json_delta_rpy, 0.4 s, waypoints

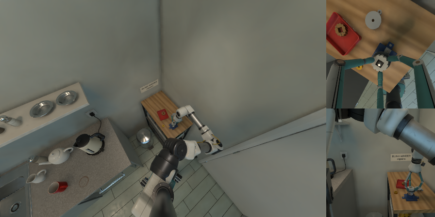R 169 -550 89, 16 -1 -99, -92 35 -16, 43, tips 0 -26 197, 26 13 199, -25 13 199. Base. Camera 4 -69 1197, 28 -44 -85, -85 -53 0

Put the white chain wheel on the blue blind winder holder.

{"arm": {"position": {"x": 0.4, "y": 0.2, "z": -1.3}, "rotation": {"roll": 0.1, "pitch": 0.2, "yaw": 0.0}, "grip": 0.40, "thumb": {"thumb_x": 0.0, "thumb_y": -16.8, "thumb_z": 2.9}, "index": {"index_x": 9.0, "index_y": 6.0, "index_z": 0.0}, "middle": {"middle_x": -9.5, "middle_y": 5.9, "middle_z": 1.0}}, "base": {"forward": 0.0, "left": -0.3, "turn_left": 0.0}}
